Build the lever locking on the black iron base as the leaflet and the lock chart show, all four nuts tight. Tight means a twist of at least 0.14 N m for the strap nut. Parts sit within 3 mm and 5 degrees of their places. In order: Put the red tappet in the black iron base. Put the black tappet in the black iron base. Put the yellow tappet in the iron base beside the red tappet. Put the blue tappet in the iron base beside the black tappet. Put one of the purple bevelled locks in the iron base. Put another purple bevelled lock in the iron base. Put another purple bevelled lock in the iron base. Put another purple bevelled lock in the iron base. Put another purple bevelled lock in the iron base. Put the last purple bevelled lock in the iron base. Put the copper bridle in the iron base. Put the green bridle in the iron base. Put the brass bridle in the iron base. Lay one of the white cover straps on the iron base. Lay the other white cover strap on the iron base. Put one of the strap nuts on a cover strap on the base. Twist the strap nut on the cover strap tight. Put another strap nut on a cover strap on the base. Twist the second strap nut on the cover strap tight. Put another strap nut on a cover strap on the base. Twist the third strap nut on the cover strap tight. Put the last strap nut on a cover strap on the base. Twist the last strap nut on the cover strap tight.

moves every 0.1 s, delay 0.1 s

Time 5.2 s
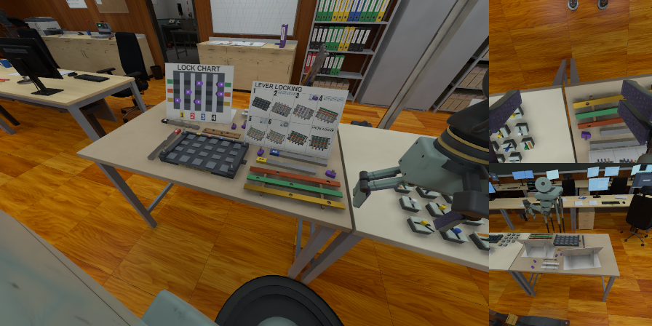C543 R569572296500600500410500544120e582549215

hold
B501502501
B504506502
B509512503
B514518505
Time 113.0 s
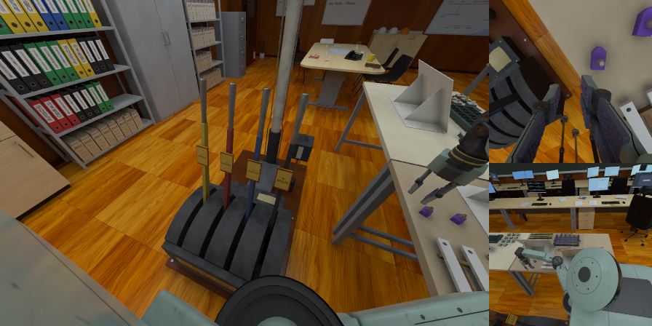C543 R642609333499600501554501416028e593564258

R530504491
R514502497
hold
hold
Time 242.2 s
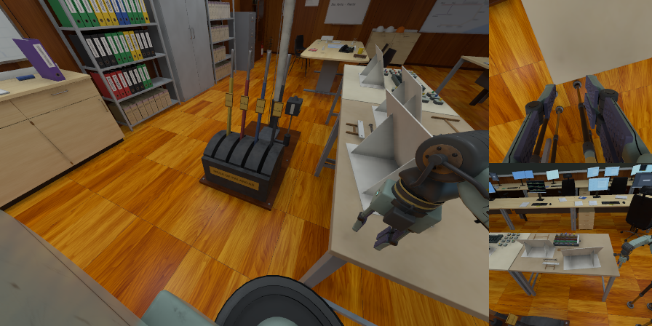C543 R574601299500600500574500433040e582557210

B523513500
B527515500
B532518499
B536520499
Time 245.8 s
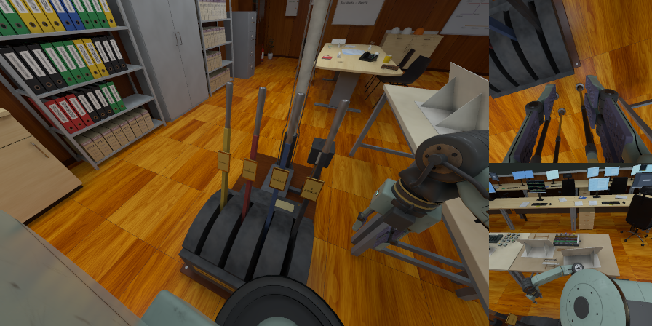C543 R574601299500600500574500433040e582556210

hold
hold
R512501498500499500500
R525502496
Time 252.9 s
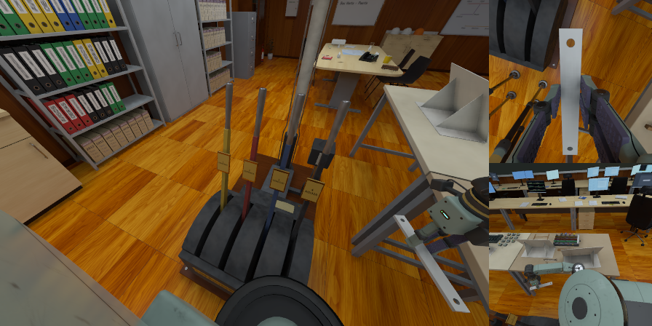C543 R599602294501600500600499494025e580556207

R439497511499490501500
R451497509499493501500
R467498506500496501500
R482499504
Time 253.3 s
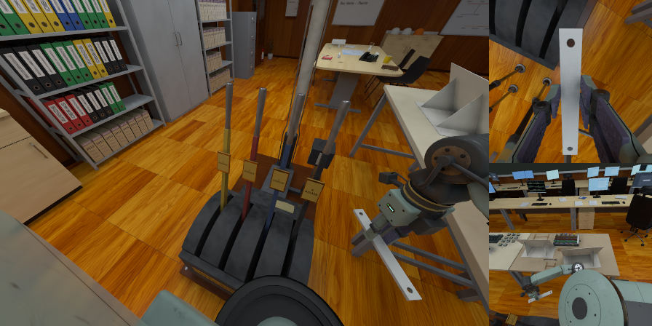C543 R577601298501600499600499506025e580553209

hold
hold
hold
hold
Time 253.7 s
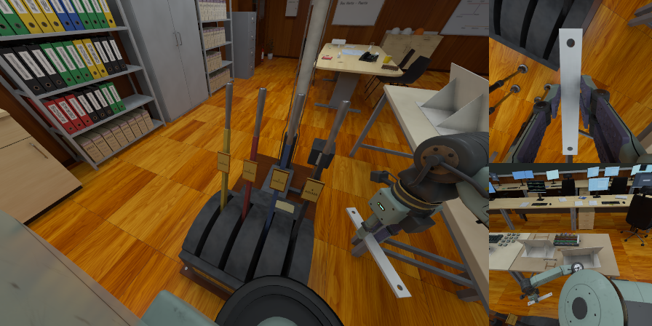C543 R574601299501600500600499507025e580552209

B497499498
B492497495
B485493491
B479490487
B473488483
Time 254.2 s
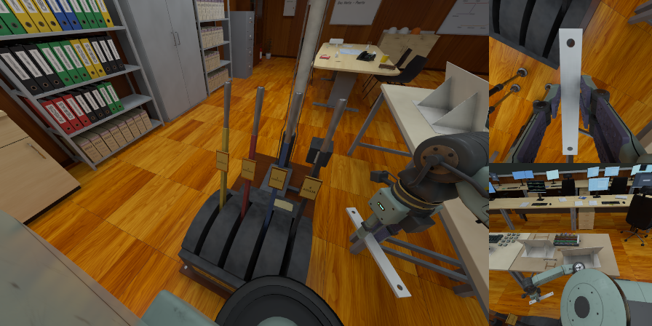C543 R574601299501600500600499507025e580552209

B467486479
B461484476
B455481473
B451479470
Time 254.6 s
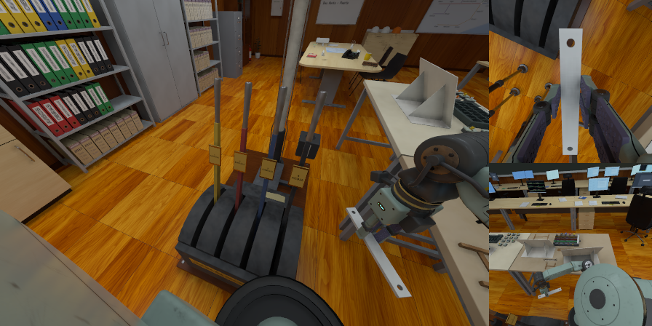C543 R574601299501600500600499507025e580552209

B448478468
B444477465
B439475463
B437474462
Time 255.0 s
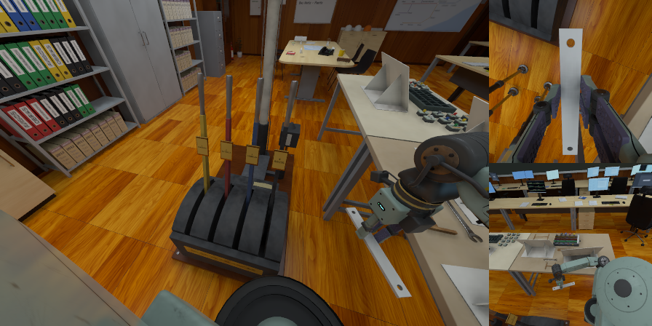C543 R574602299501600500600499507025e580552209

B434473459
B433473459
B430472457
B431471458
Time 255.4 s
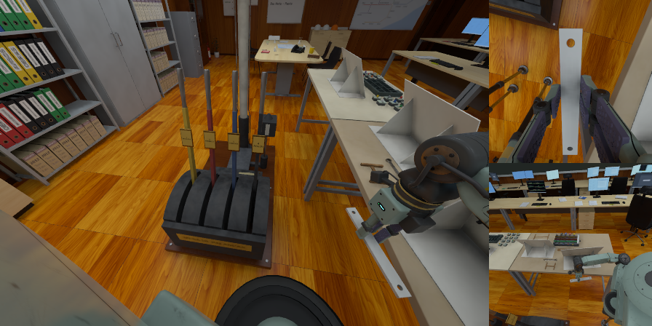C543 R574602299500600500600500507025e580552209

B430471457
B431472458
B432473458
B434473459
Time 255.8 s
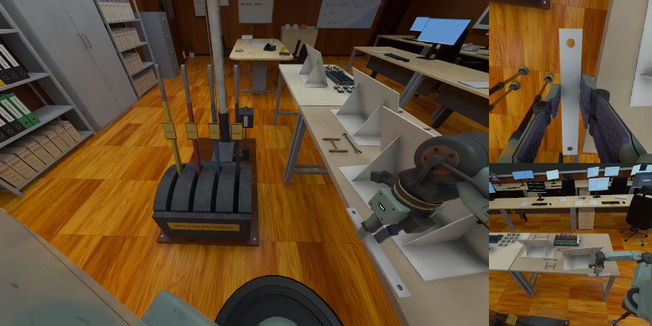C543 R574601299500600500600500507025e580552210

B437474461
B440475463
B442476465
B446477467
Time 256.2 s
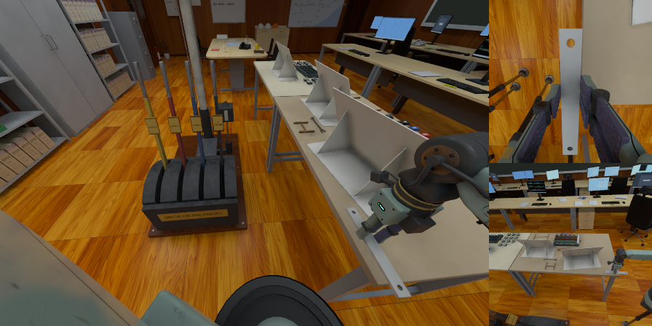C543 R574601299500600500600500507025e580552209

B451479470
B456481472
B461484476
B466486479
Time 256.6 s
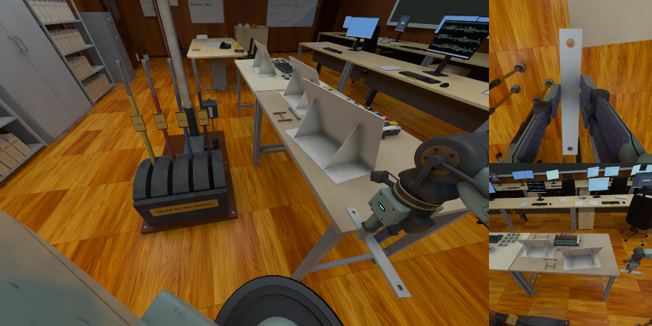C543 R574601299501600500600499507025e580552210

B472488483
B478490486
R500499500 B484493490
B490496494
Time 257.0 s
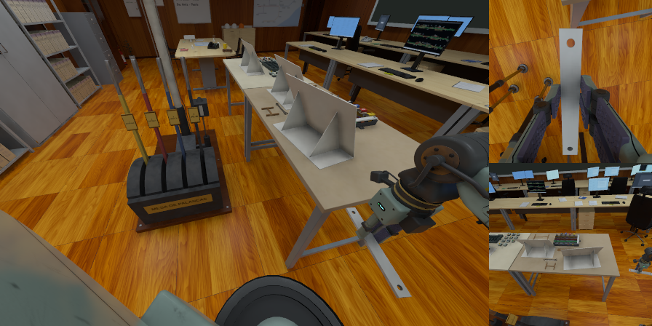C543 R574601299501600500600499507025e580553210

hold
hold
hold
hold
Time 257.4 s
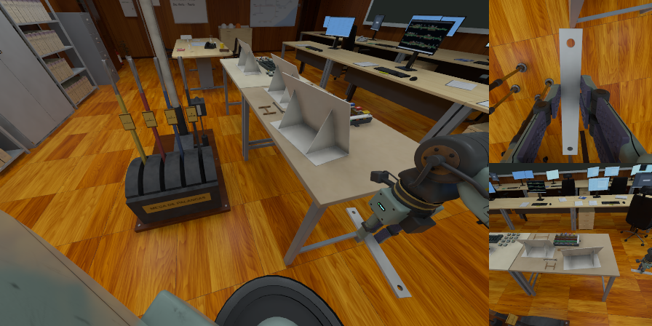C543 R574601299501600500600499507025e580552209

hold
hold
B502499500
B505497499
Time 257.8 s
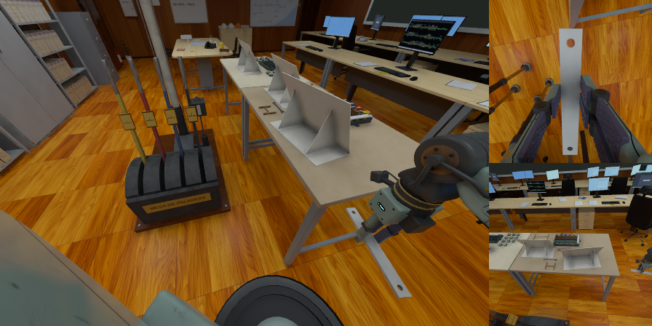C543 R574601299501600500600499507025e580552209

B509494497
B513492496
B516490496
B519488495
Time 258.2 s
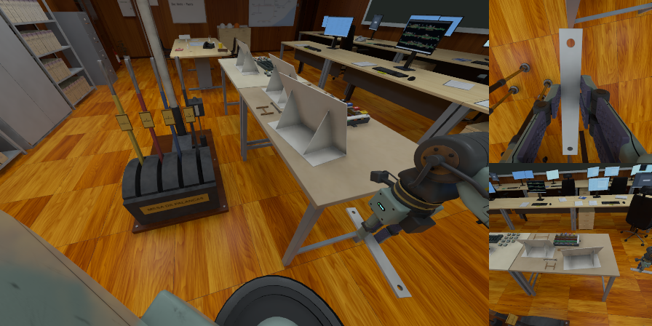C543 R574601299501600500600499507025e580552210

B523485494
B526484493
B529482492
B533479490
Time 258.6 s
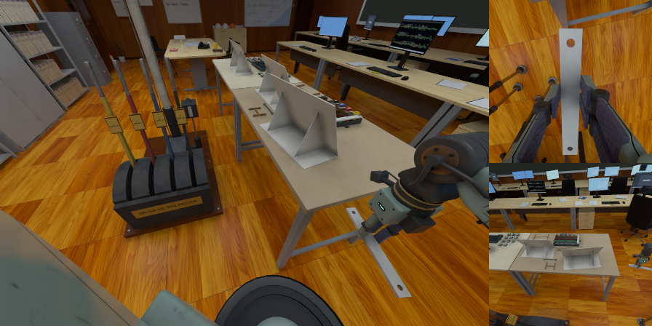C543 R574601299501600500600499507025e580552209

B535477490
B538476490
B541474489
B543472488
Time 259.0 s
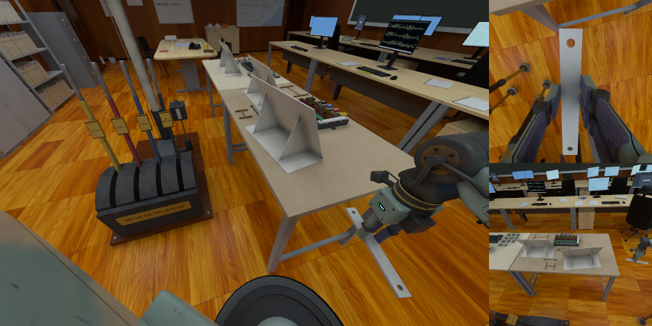C543 R574601299501600500600499507025e581552210

B546470487
B548469486
B551467486
B554465485
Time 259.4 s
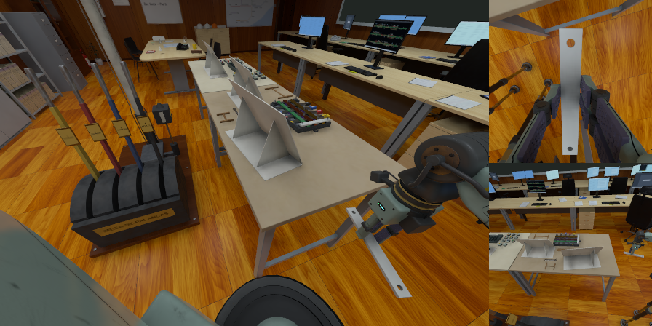C543 R574601299501600500600499507025e580552209

B555465485
B557464484
B560462483
B561460483
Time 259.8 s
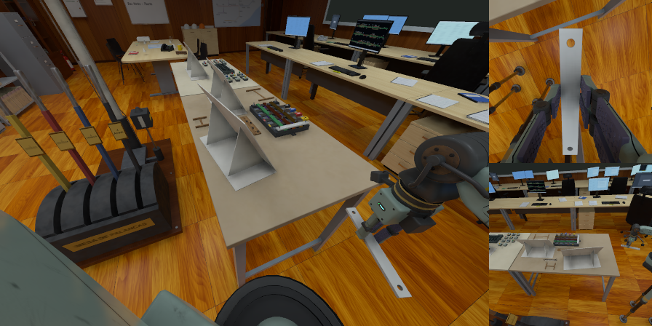C543 R574601299501600500600499507025e581552210

B561460483
B561460483
B563460482
B565458482
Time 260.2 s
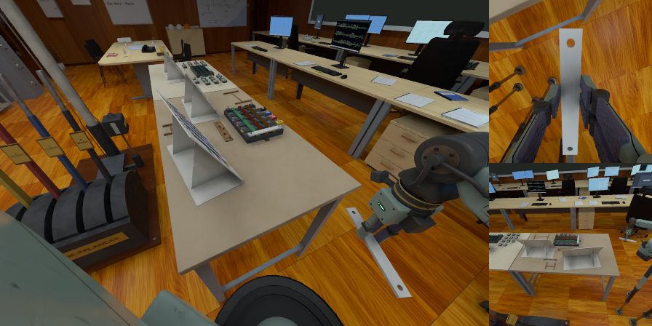C543 R574601299501600500600499507025e580552209

B566457482
B566457482
B566457481
B566457481
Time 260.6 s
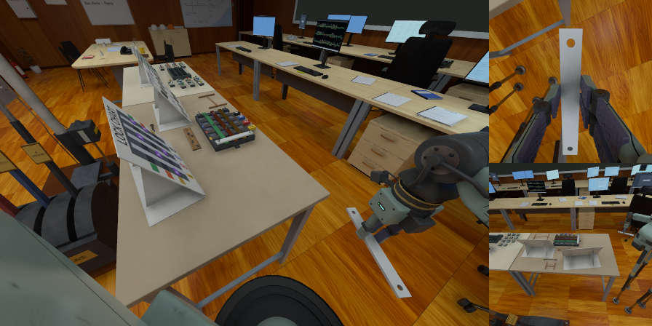C543 R574601299501600500600499507025e580552209

B566457482
B565458482
B566457482
B564459482
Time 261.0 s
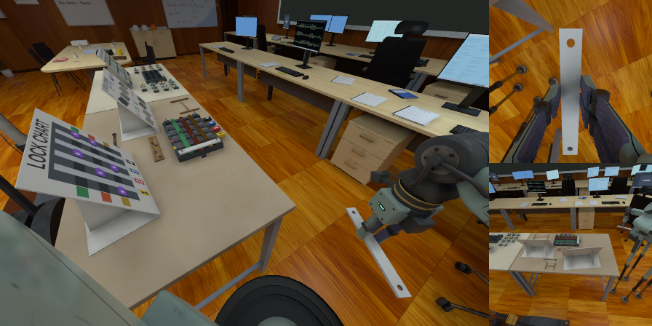C543 R574601299501600500600499507025e581552210

B563459482
B561460483
B560461484
B560461483
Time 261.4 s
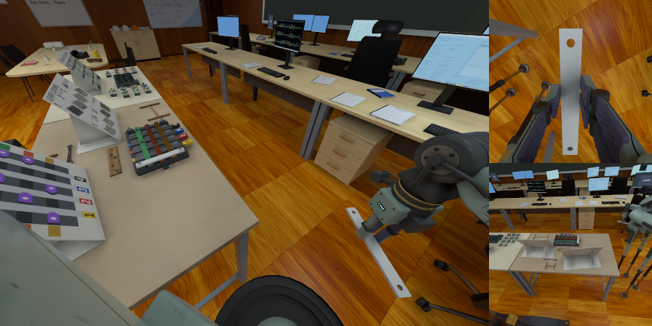C543 R574601299500600500600500507025e580552209

B557463484
B556464484
B554466485
B553466485
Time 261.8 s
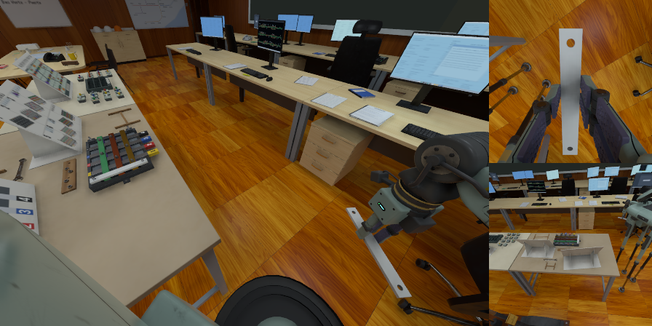C543 R574601299500600500600500507025e580552209

B549468487
B548469487
B545471487
B543473488
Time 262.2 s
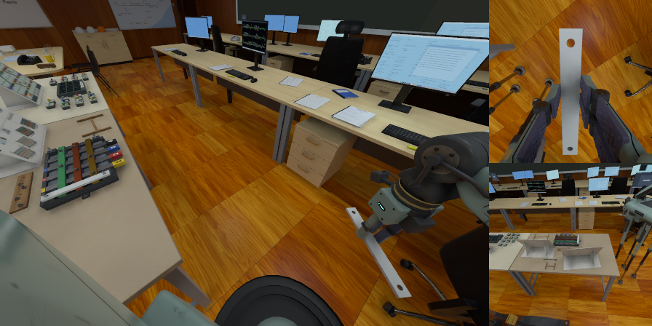C543 R574601299501600500600499507025e580552209

B540475489
B536477490
B534478490
B531480491
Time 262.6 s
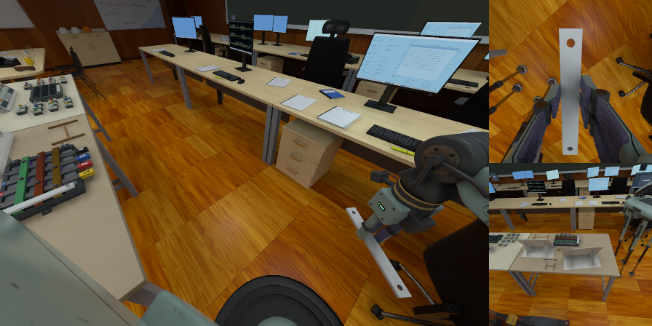C543 R574601299501600500600499507025e580552209

B528482492
B524485494
B521487495
B517489495
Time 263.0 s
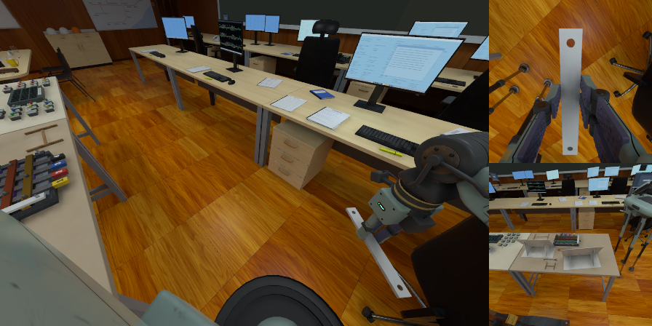C543 R574601299500600500600500507025e580552209

B514491496
B510494497
B507496498
hold
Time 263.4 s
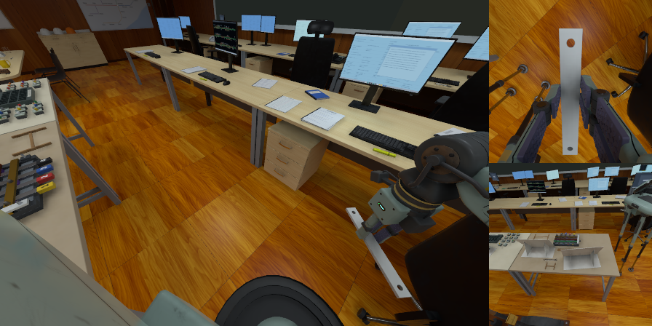C543 R574601299500600500600500507025e580552209

hold
hold
hold
hold
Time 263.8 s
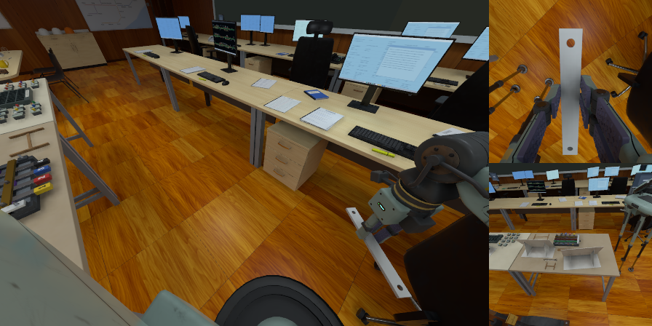C543 R574601299501600500600499507025e580552209

hold
B502500502
B506500507
B511500513
B517500520
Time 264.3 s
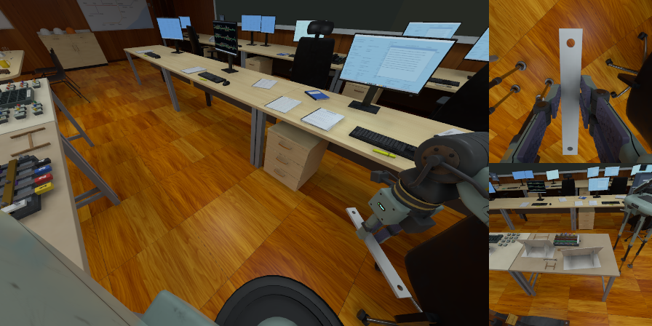C543 R574601299501600500600499507025e580552210

B523500526
B529500533
B534500538
B539501545
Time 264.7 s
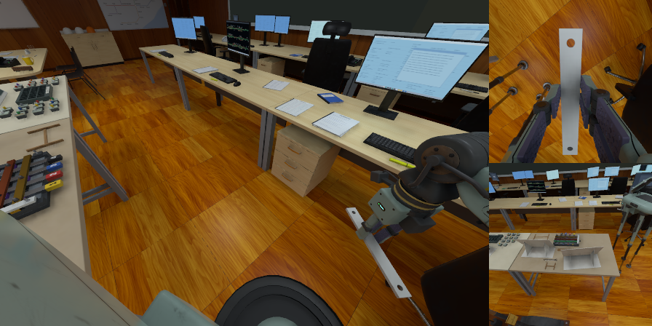C543 R574601299501600500600499507025e580552209

B543501550
B548502556
B552502559
B557502565
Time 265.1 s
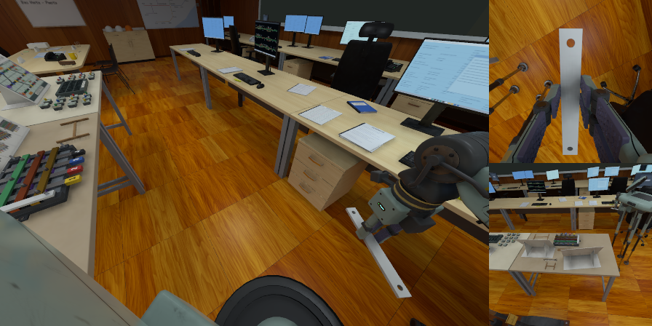C543 R574601299501600500600499507025e580552209

B559502568
B562503572
B566504575
B569504579
